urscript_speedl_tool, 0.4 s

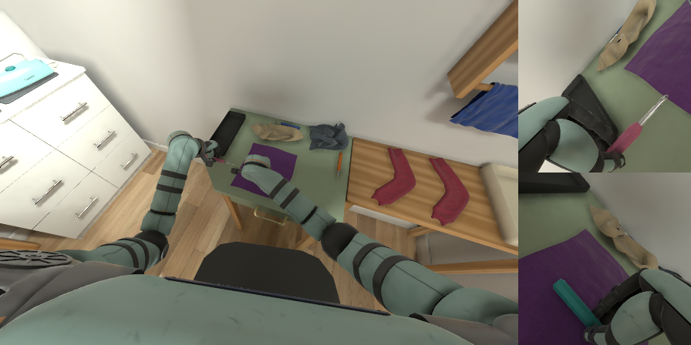R 9 605 369, 0 100 0, 35 0 94, 9, tips 12 25 105, 17 47 105, 4 46 106. L -184 569 419, 0 100 0, -35 0 -94, 9, tips 13 -27 105, 18 -48 106, 3 -48 106. Base. Camera 1398, -1 85 52, 100 1 0

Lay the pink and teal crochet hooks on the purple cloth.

speedl(in_tool([0.002, 0.011, 0.034, -0.01, 0.02, -0.14]), a=5) # right
rq_move(255) # right
set_thumb([0.000, 0.000, 0.000]) # right
set_index([0.000, 0.000, 0.000]) # right
set_middle([0.000, 0.000, 0.000]) # right
speedl(in_tool([0.000, 0.000, 0.000, 0.00, 0.00, 0.00]), a=5) # left
rq_move(255) # left
set_thumb([0.000, 0.000, 0.000]) # left
set_index([0.000, 0.000, 0.000]) # left
set_middle([0.000, 0.000, 0.000]) # left
set_base([0.000, 0.000, 0.000])
